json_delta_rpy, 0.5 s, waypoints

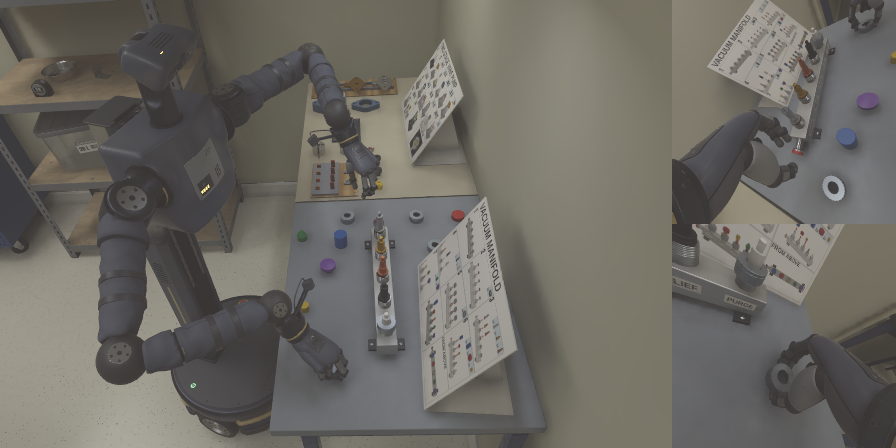R 539 -269 19, 1 0 -100, 99 -15 0, 39, tips 15 19 124, 24 72 126, 6 73 125, -10 40 63, -21 39 57. L 458 219 154, 0 0 -100, -87 49 0, 32, tips 15 -23 124, 24 -70 126, 7 -70 125, -10 -40 66, -22 -39 60. Base. Camera 833 -791 1062, -30 65 -69, 93 35 -7

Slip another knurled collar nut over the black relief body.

{"right": {"position": {"x": 4.7, "y": 12.0, "z": 41.3}, "rotation": {"roll": 0.2, "pitch": -0.1, "yaw": 0.0}, "grip": 0.25, "thumb": {"thumb_x": 0.6, "thumb_y": 14.5, "thumb_z": -2.8}, "index": {"index_x": -1.0, "index_y": -8.0, "index_z": -2.0}, "middle": {"middle_x": 0.0, "middle_y": -7.0, "middle_z": -2.0}, "ring": {"ring_x": 0.1, "ring_y": -0.1, "ring_z": -5.3}, "little": {"little_x": 0.2, "little_y": 0.0, "little_z": -3.0}}, "left": {"position": {"x": -0.3, "y": -0.2, "z": 0.0}, "grip": 0.34, "thumb": {"thumb_x": 0.1, "thumb_y": 0.4, "thumb_z": -0.2}, "index": {"index_x": 0.0, "index_y": -0.1, "index_z": 0.0}, "ring": {"ring_x": -0.1, "ring_y": 0.1, "ring_z": -0.1}, "little": {"little_x": 0.7, "little_y": -0.1, "little_z": -0.5}}}
